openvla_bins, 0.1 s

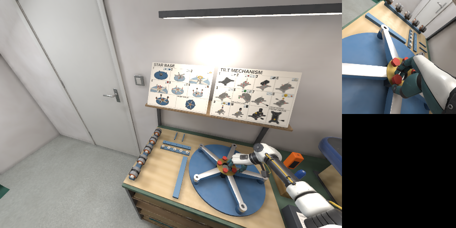R 388 340 732, 1 81 58, -89 -26 37, 25, tips 15 27 125, 24 67 125, 6 66 126, -10 40 66, -21 40 59. Base. Head -13 35. Camera 817, 0 -82 -58

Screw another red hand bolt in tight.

128 128 129 128 118 121 43 128 134 126 128 126 127 128 126 127 128 128 127 128 128 128 128 128 128 128 128
